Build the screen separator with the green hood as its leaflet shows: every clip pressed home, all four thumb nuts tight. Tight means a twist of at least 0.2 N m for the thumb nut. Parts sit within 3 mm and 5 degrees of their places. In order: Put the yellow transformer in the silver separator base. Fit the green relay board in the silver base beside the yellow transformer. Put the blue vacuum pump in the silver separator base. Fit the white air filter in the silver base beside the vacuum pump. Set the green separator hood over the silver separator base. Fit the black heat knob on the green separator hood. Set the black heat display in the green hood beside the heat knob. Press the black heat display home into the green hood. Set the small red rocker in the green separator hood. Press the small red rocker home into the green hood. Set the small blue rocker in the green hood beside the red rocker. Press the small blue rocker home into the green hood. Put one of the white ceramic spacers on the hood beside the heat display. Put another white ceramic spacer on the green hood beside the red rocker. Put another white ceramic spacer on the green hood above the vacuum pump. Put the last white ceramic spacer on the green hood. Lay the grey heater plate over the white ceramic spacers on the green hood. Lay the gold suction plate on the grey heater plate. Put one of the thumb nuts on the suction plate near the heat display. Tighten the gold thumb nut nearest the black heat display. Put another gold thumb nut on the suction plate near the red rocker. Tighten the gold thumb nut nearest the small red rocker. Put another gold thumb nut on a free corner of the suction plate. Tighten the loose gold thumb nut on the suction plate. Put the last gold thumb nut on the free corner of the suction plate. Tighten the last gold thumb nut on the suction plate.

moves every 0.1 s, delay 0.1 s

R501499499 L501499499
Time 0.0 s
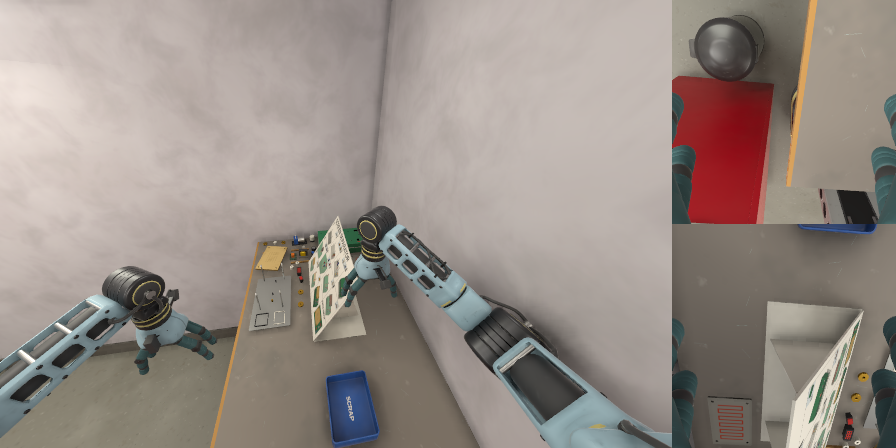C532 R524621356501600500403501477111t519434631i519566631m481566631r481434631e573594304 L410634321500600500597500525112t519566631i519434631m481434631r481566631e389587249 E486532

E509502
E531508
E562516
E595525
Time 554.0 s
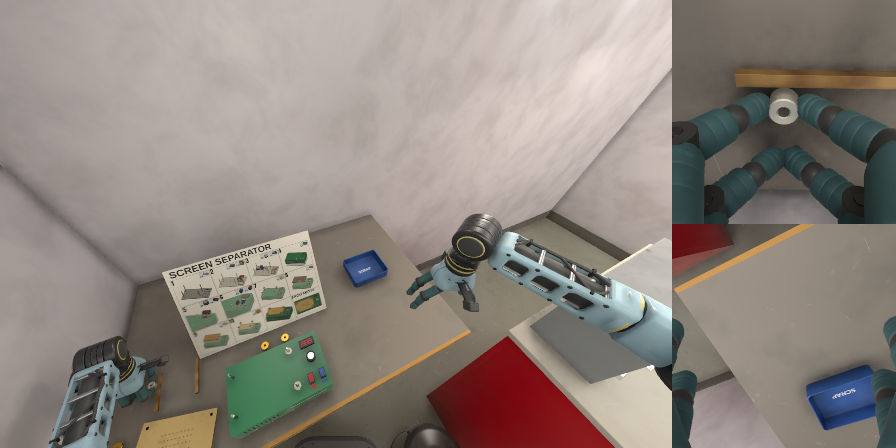C543 R565630322501600500400501500111t519434631i519566631m481566631r481434631e618578266 L366691287487599494542500409013t519514631i519485631m481494630r481506630e416618228 E500543

L503474497
L507467494m500507497r500493497
L512460491t500493498i500511496m500508496r500492496
L516455489t500492497i500512495m500510495r500490495
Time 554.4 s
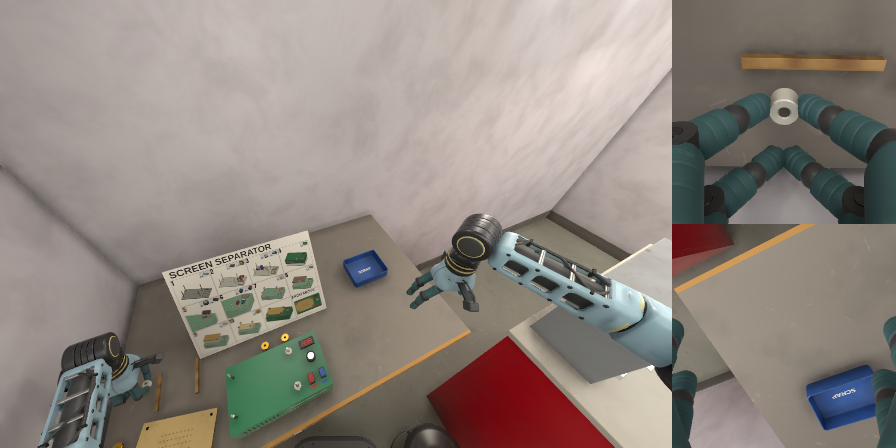C543 R565630322501600500400501500111t519434631i519566631m481566631r481434631e618578266 L367682286487599494542501409012t519514631i519485631m481494630r481506630e416618224 E500543

L522452487i500513495
L524454487t500492497r500490495
L519467489m500510495
hold
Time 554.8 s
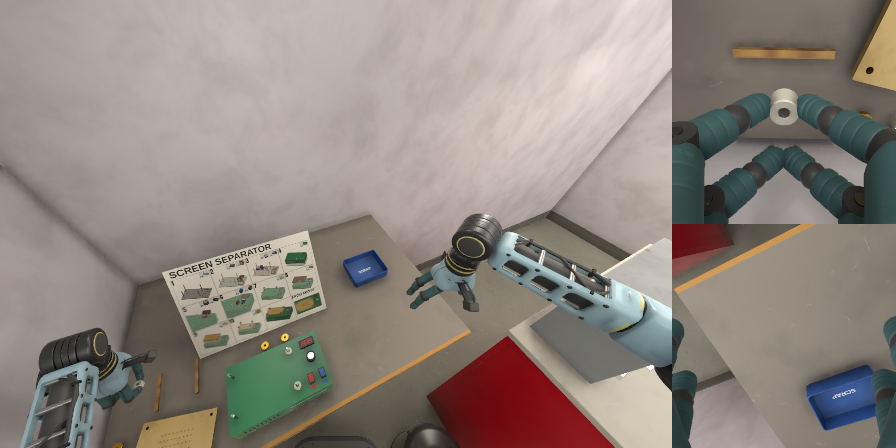C543 R565630322501600500400501500111t519434631i519566631m481566631r481434631e618578266 L374667282486599495542501409012t519514631i519486631m481494630r481506630e419617218 E500543

L504493497
hold
L500499499
hold
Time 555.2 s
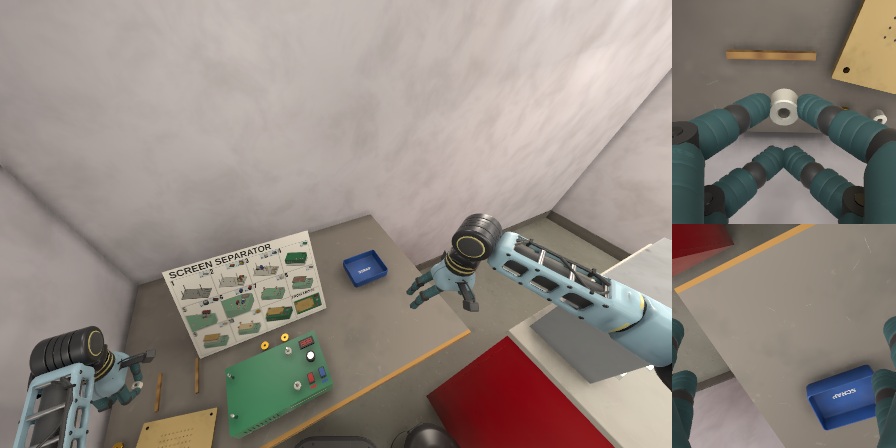C543 R565630322501600500400501500111t519434631i519566631m481566631r481434631e618578266 L376665282487599494542500409012t519514631i519486631m481494630r481506630e419617217 E500543

hold
hold
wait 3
L514487497
L525476496
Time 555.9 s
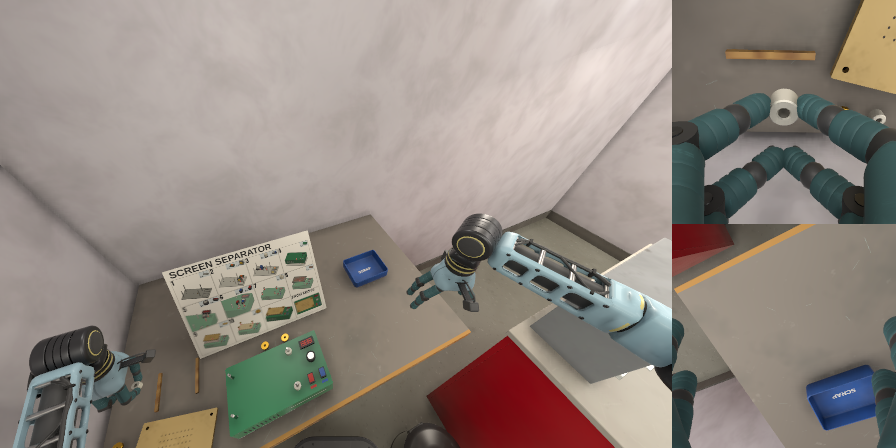C543 R565630322501600500400501500111t519434631i519566631m481566631r481434631e618578266 L376664281487599494542500409012t519514631i519486631m481494630r481506630e419617217 E500543

L525477496
L516485497
L507494498
hold
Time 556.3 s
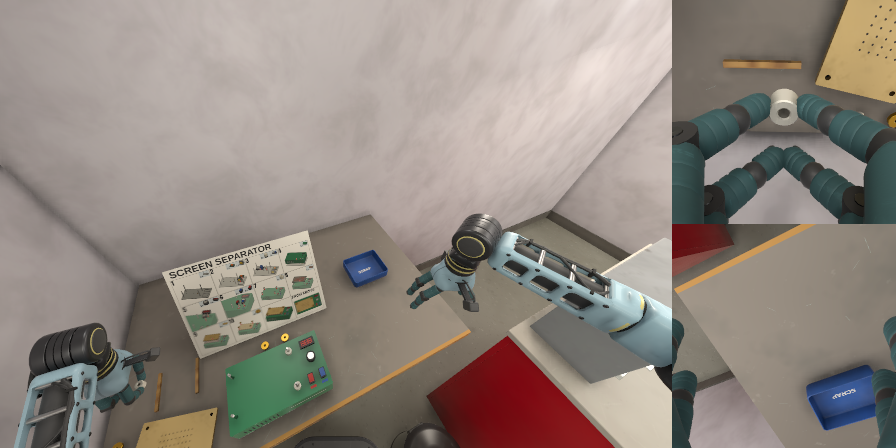C543 R565630322500600500400500500111t519434631i519566631m481566631r481434631e617578266 L382658281486599494542501409012t519514631i519486631m481494630r481506630e421617215 E500543

hold
hold
L502499501
L509497508
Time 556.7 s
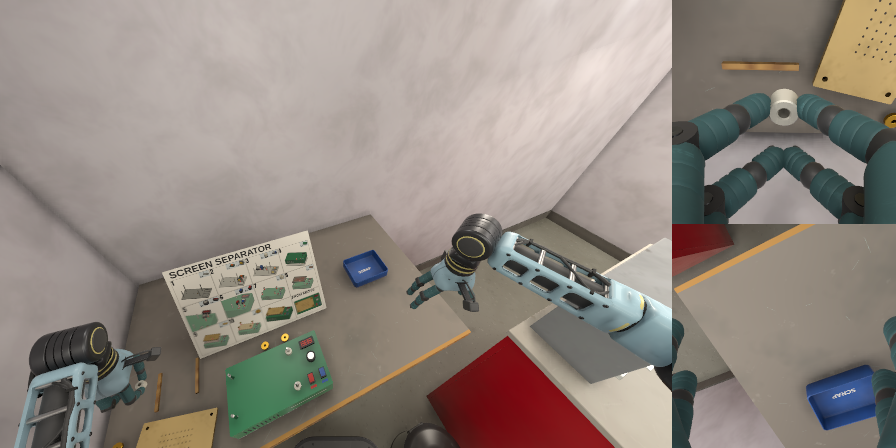C543 R565630322501600500400501500111t519434631i519566631m481566631r481434631e618578266 L383658280487599494543500409012t519514631i519486631m481494630r481506630e421617215 E500543

L522495521500501500500e489499511
L539493534e478496516
L558493539500502500500e470492519
L574496533e467489520
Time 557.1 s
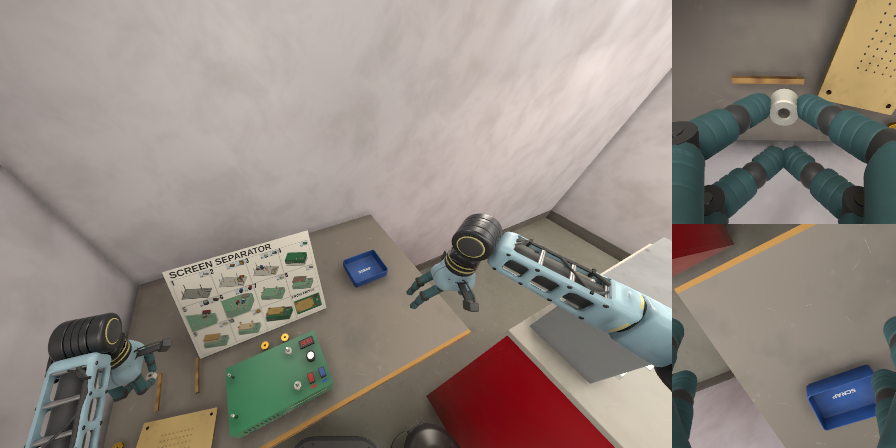C543 R565630322501600500400501500111t519434631i519566631m481566631r481434631e617578266 L388657286486599494542500409012t519514631i519486631m481494630r481506630e418617218 E500543

L583500517e468487516
L583505498e469485509
L573509481500499498500e472484503
L556509474500498498500e477485499
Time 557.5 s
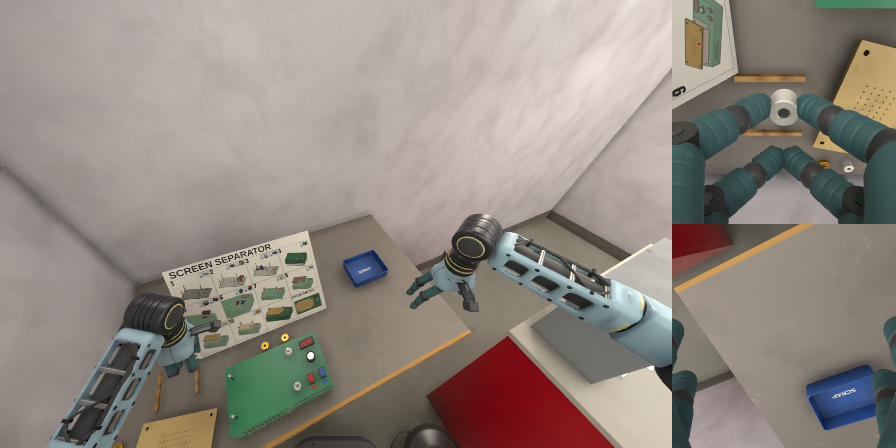C543 R565631322501600500400501500111t519434631i519566631m481566631r481434631e618578265 L413656295485599494541501409012t519514631i519486631m481494630r481506630e408613223 E500543

L535507478
L518504486
Le496497500
Lt500495498i500509496m500506497r500494497
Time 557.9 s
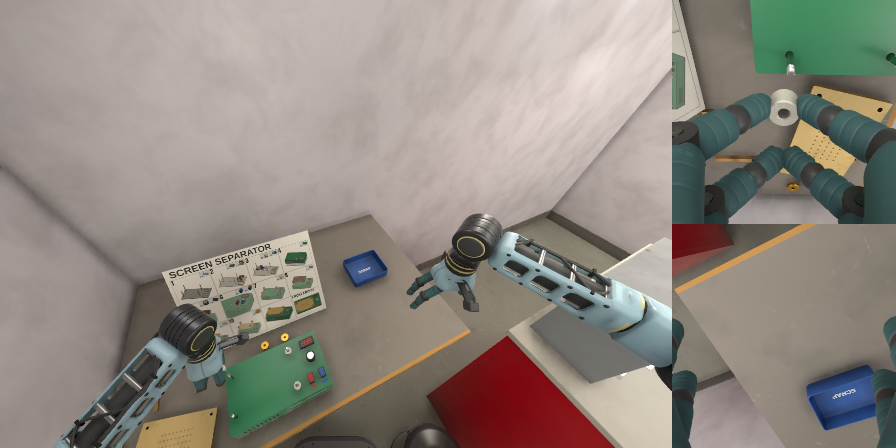C543 R565630322501600500400501500111t519434631i519566631m481566631r481434631e618578266 L428659288486599494542501409011t519514631i519486631m481494630r481506630e402610223 E500543

Lt500497499i500506498m500503499r500497499
hold
hold
hold
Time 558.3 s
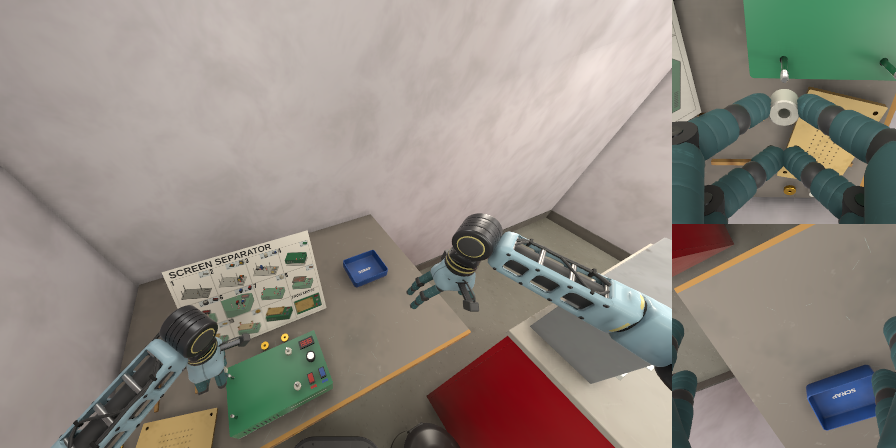C543 R565630322501600500400501500111t519434631i519566631m481566631r481434631e618578266 L428659288486599494542500409012t519514631i519486631m481493630r481506630e402609223 E500543

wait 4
L500501499
L500504499
L500506499
L500507499
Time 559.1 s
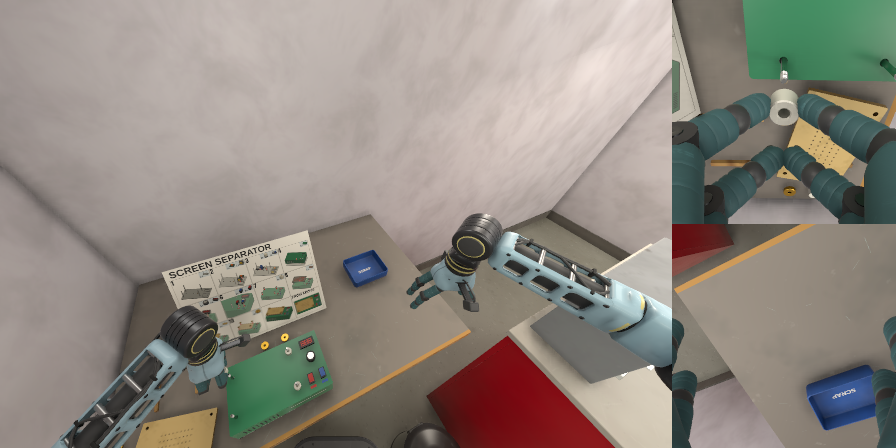C543 R565630322501600500400501500111t519434631i519566631m481566631r481434631e618578266 L428659288486599494542500409012t519514631i519486631m481493630r481506630e402609223 E500543

L501507500
L501507500
L500507500
L499507499
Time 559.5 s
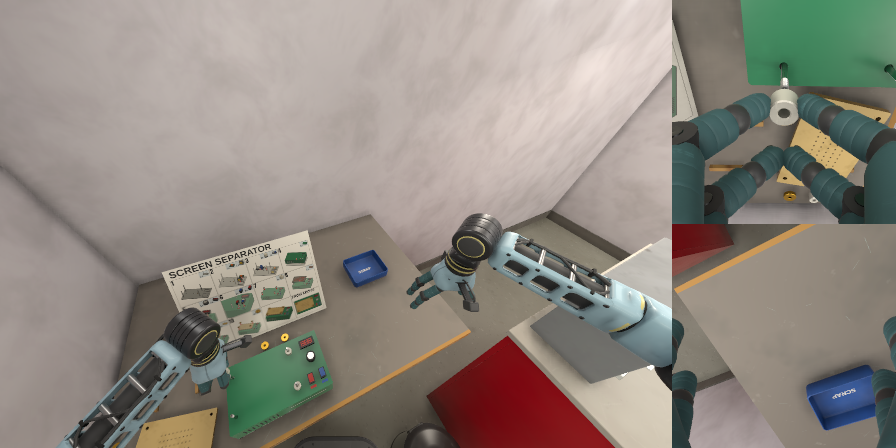C543 R565630322501600500400501500111t519434631i519566631m481566631r481434631e618578266 L428662288487599494542500409012t519514631i519486631m481493630r481506630e403610223 E500543

L499507499
L500506499
L500506499
L500505499
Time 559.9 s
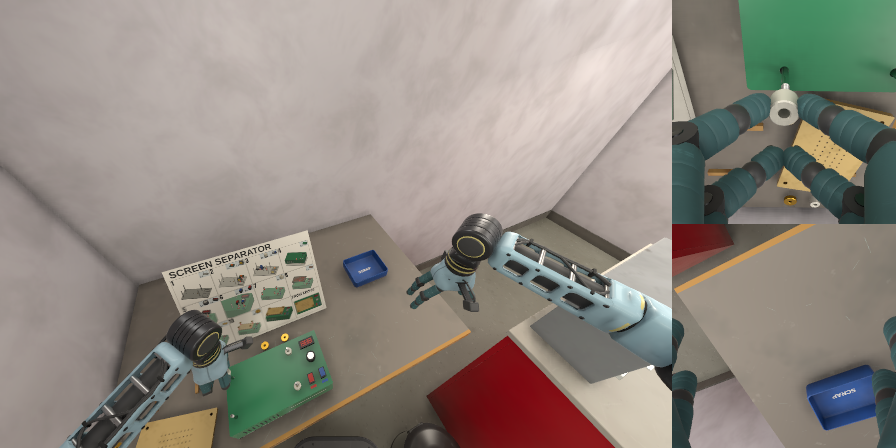C543 R565630322501600500400501500111t519434631i519566631m481566631r481434631e618578266 L428664288487599494542500409012t519514631i519486631m481493630r481506630e403610223 E500543

L500504499
L500504499
L500504499
L500504499
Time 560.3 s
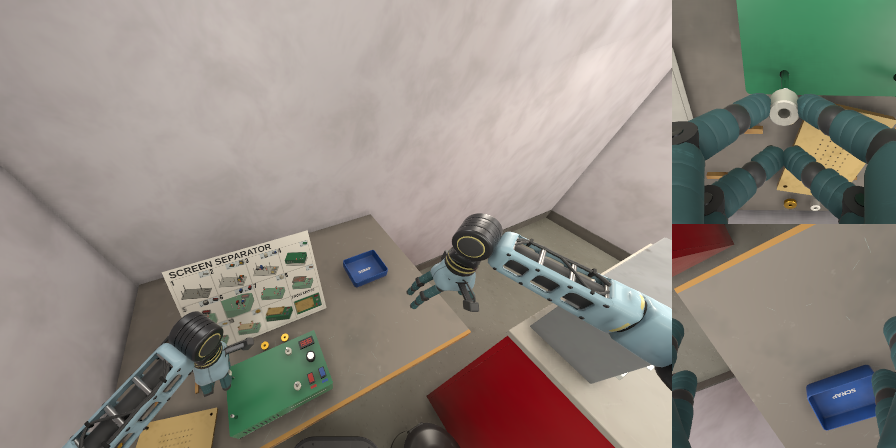C543 R565630322501600500400501500111t519434631i519566631m481566631r481434631e618578266 L428666288486599494542500409012t519514631i519486631m481493630r481506630e403610223 E500543

L500504499
L500504499
L500504499
L500503499
